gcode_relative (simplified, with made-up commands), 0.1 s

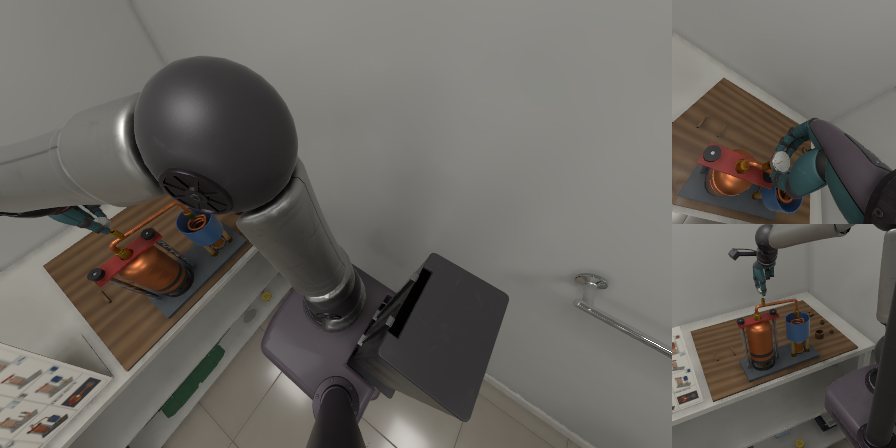R 536 187 1126, 1 0 -100, 99 -14 1, 25, tips 15 26 124, 24 66 126, 6 67 125, -10 43 56, -22 42 51. Base. Camera -19 100 1548, 30 -42 -86, -81 -58 0

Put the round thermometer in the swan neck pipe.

G91 G1 X0.9 Y0.6 Z-3.1 A0.0 B0.0 C0.0 S10.8
